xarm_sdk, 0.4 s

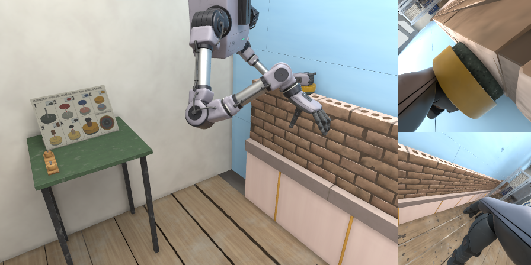R 446 -246 1158, 4 -1 -100, 100 -2 4, 96, tips 15 -12 123, 26 105 124, 5 106 125, -16 106 122, -40 102 103. L 346 595 1103, 43 90 -2, -90 43 5, 0, tips 15 -52 118, 21 -55 125, 5 -37 119, -11 -44 119, -33 -72 109. Base. Camera 538 -1246 1607, -43 79 -44, 89 46 -4
right.set_servo_cartesian([446.1, -246.4, 1158.4, 177.7, 0.5, 88.9])
right.set_gripper_position(850)
right.move_thumb(15.0, -12.1, 123.1)
right.move_index(25.9, 105.4, 124.4)
right.move_middle(5.0, 106.3, 125.3)
right.move_ring(-16.1, 106.2, 121.7)
right.move_little(-39.7, 102.0, 103.2)
left.set_servo_cartesian([346.3, 595.0, 1102.9, 110.6, 86.7, 175.0])
left.set_gripper_position(0)
left.move_thumb(14.6, -52.3, 118.4)
left.move_index(21.1, -54.7, 124.8)
left.move_middle(5.0, -37.2, 118.5)
left.move_ring(-10.5, -43.9, 119.2)
left.move_little(-33.4, -72.5, 108.8)
base.move(0.0, 0.0, 0.0)

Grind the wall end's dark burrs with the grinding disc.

right.set_servo_cartesian([446.0, -250.0, 1159.3, 177.7, 0.7, 88.9])
left.set_servo_cartesian([367.7, 575.0, 1097.5, -13.7, 89.2, 51.8])
left.move_thumb(20.2, -77.3, 103.4)
left.move_index(19.3, -35.0, 114.8)
left.move_middle(5.0, -37.6, 118.8)
left.move_ring(-10.9, -43.8, 119.2)
left.move_little(-33.5, -69.9, 109.0)
